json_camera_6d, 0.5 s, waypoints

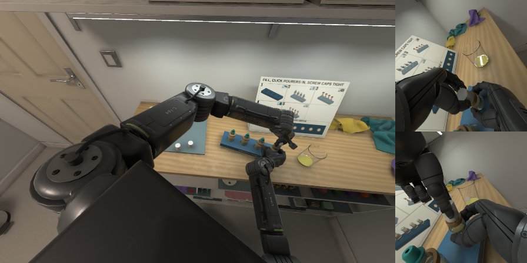R 376 89 647, 26 -40 88, 95 24 -18, 29, tips 13 18 104, 20 59 105, 5 59 105, -9 36 47, -18 35 42. L 375 56 605, -2 62 79, -91 31 -26, 20, tips 13 -22 104, 20 -55 105, 5 -54 106, -8 -34 52, -18 -33 46. Base. Head 36 52. Camera 1474, 0 -61 -79
{"right": {"position": [0.376, 0.089, 0.647], "rotation": [0.137, -0.887, -0.440, 0.955, 0.237, -0.181], "gripper": 0.029, "thumb": [0.013, 0.018, 0.104], "index": [0.020, 0.059, 0.105], "middle": [0.005, 0.059, 0.105], "ring": [-0.009, 0.036, 0.047], "little": [-0.018, 0.035, 0.042]}, "left": {"position": [0.375, 0.056, 0.605], "rotation": [0.403, 0.726, -0.557, -0.915, 0.305, -0.264], "gripper": 0.020, "thumb": [0.013, -0.022, 0.104], "index": [0.020, -0.055, 0.105], "middle": [0.005, -0.054, 0.106], "ring": [-0.008, -0.034, 0.052], "little": [-0.018, -0.033, 0.046]}, "base": [0.000, 0.000, 0.000], "head": [0.626, 0.910]}

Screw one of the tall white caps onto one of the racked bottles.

{"right": {"position": [0.377, 0.090, 0.648], "rotation": [0.139, -0.891, -0.433, 0.956, 0.235, -0.177], "gripper": 0.014, "thumb": [0.014, 0.048, 0.094], "index": [0.019, 0.045, 0.101], "middle": [0.004, 0.045, 0.100], "ring": [-0.009, 0.036, 0.047], "little": [-0.018, 0.035, 0.042]}, "left": {"position": [0.376, 0.054, 0.606], "rotation": [-0.468, 0.697, -0.543, -0.884, -0.372, 0.284], "gripper": 0.005, "thumb": [0.014, -0.046, 0.096], "index": [0.018, -0.042, 0.101], "middle": [0.005, -0.041, 0.100], "ring": [-0.008, -0.034, 0.049], "little": [-0.018, -0.033, 0.044]}, "base": [0.000, 0.000, 0.000], "head": [0.626, 0.910]}
